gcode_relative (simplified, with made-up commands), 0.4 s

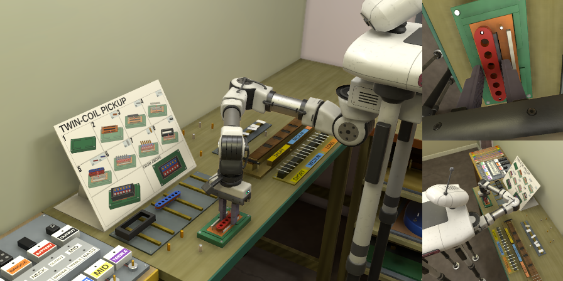R 438 381 44, 0 0 -100, 100 1 0, 26. Base. Camera -175 1440 910, 48 -75 -45, -83 -55 3

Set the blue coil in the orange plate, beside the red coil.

G91 G1 X27.5 Y-0.8 Z30.8 A0.0 B0.0 C-1.0 S32.6
